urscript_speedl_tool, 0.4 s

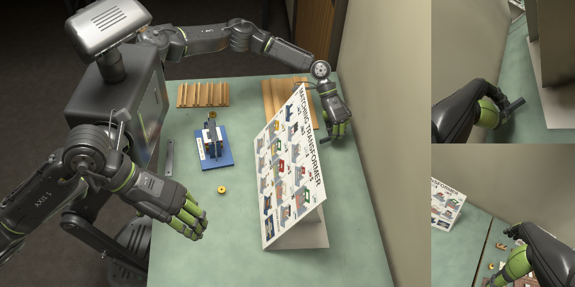R -130 735 441, 0 100 0, 98 0 -20, 96, tips 15 -12 123, 21 106 124, 4 106 125, -13 107 122, -28 104 102. L 319 1191 1011, 6 98 -16, -39 17 90, 4, tips 15 -37 124, 23 -56 125, 7 -56 125, -10 -40 59, -21 -39 53. Base. Camera 1234, -5 77 64, 100 6 0

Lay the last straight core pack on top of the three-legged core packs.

speedl(in_tool([0.000, 0.000, 0.000, 0.00, 0.00, 0.00]), a=5) # right
rq_move(0) # right
set_thumb([0.000, 0.000, 0.000]) # right
set_index([0.000, 0.000, 0.000]) # right
set_middle([0.000, 0.000, 0.000]) # right
set_ring([0.000, 0.000, 0.000]) # right
set_little([0.000, 0.000, 0.000]) # right
speedl(in_tool([0.000, -0.005, -0.030, 0.00, 0.00, 0.00]), a=5) # left
rq_move(255) # left
set_thumb([0.000, 0.000, 0.000]) # left
set_index([0.000, 0.000, 0.000]) # left
set_middle([0.000, 0.000, 0.000]) # left
set_ring([0.001, -0.002, -0.003]) # left
set_little([-0.001, -0.003, -0.004]) # left
set_base([0.000, 0.000, 0.000])
